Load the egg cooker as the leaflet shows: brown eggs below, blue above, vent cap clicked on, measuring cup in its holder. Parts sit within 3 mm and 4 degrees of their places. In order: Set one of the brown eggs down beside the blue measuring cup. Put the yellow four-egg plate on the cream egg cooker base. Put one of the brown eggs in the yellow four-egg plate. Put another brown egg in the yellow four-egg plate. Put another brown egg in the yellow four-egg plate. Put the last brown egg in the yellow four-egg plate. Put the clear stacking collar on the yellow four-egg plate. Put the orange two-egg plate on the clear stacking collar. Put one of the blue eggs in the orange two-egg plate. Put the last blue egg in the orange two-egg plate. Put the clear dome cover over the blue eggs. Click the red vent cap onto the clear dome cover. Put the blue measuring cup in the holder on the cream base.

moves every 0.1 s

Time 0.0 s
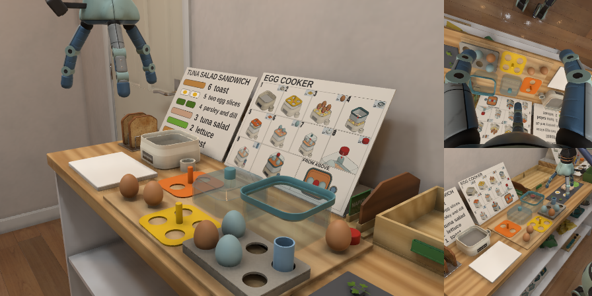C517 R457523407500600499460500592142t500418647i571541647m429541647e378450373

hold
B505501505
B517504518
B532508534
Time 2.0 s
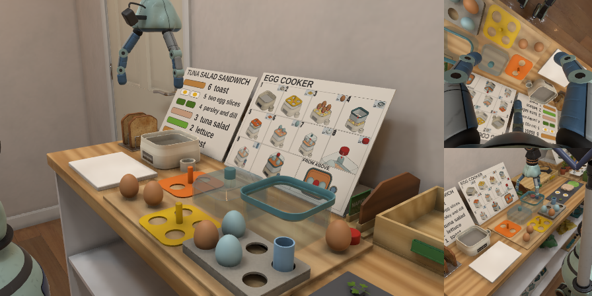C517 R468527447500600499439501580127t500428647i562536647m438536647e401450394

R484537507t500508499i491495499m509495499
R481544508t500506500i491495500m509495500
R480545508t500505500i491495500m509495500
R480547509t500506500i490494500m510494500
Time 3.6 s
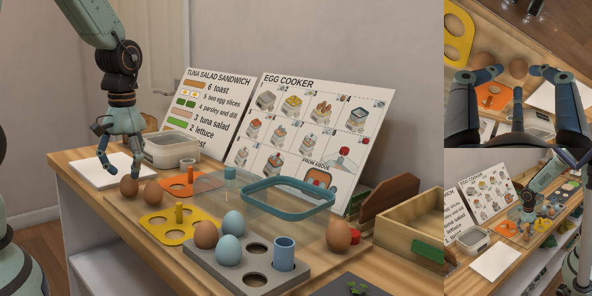C517 R447579456500600500439500579048t500465646i526515646m474515646e413453408

Rt500502501i504502501m496502501
hold
hold
R500504501
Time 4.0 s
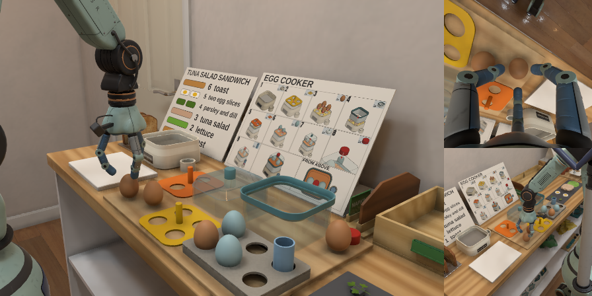C517 R447579456500600500439500579051t500466647i529517646m471516646e413453408

R500509502
R500516502
R499521501
R499518500
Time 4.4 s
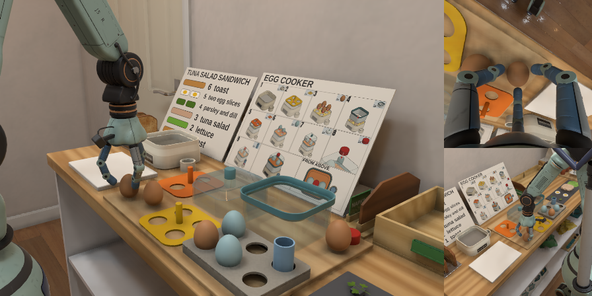C517 R447587457500600500438500579052t500466647i529517646m471517647e417454413

R500512500
R500505500
hold
hold
Rt500505500i496498500m504498500
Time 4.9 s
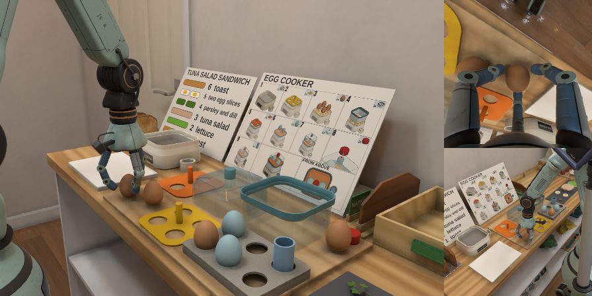C517 R447589457500600500439500579052t500466647i529517646m471517647e419455415

hold
Rt500505500i496498500m504498500
Rt500505500i496498500m504498500
Rt500505500i496498500m504498500
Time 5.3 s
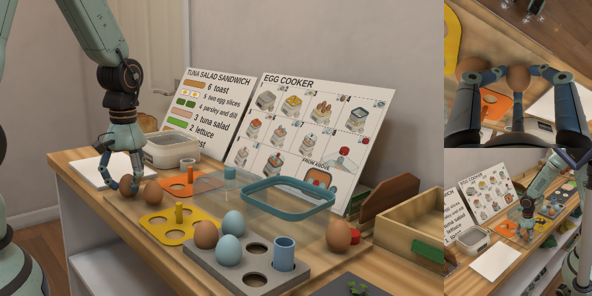C517 R447589457500600500439500579042t500472647i526515647m474515647e419455415

Rt500501499i499499499m502499499
Rt500504498i494497498m506496497
Rt500507497i490494496m510494496
Rt500509497i489494496m511493496
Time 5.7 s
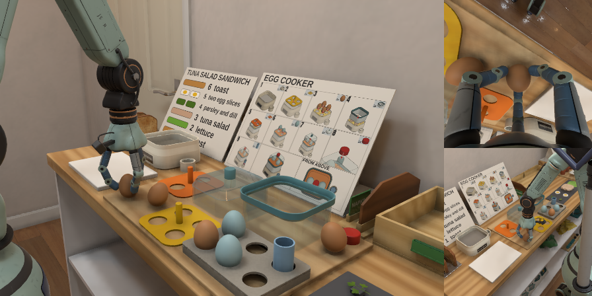C517 R447589457500600500439500579040t500473646i525514646m476514646e419455415

hold
hold
hold
hold
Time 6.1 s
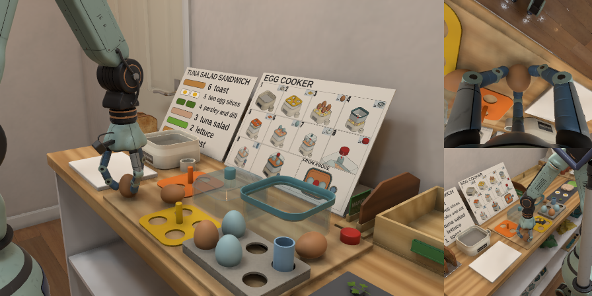C517 R447589457500600500439500579040t500473646i525514646m476514646e419455415

R500493500
R501483499
R502469497500499500500
R506461492500498500500
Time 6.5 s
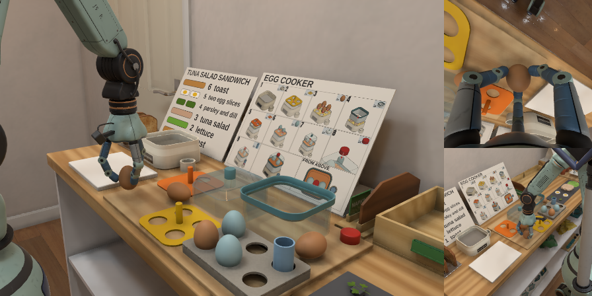C517 R447581457500600500438500579040t500473646i525514646m476514646e415453409

R515466481500498500500
R524477471500497500500
R530488463499497500500
R533496459499497500500
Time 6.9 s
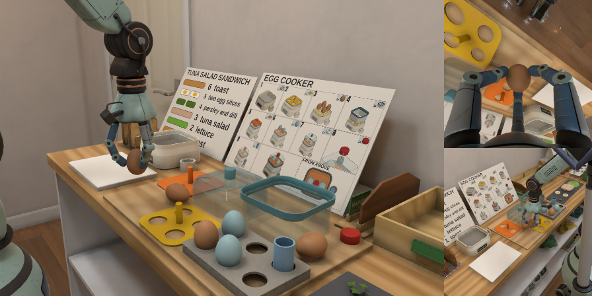C517 R456570445500600501435499576039t500473646i525514646m476514646e408451400

R534500458499497500500
R534500457499497499500
R534500457499497499500
R534500457498496499500
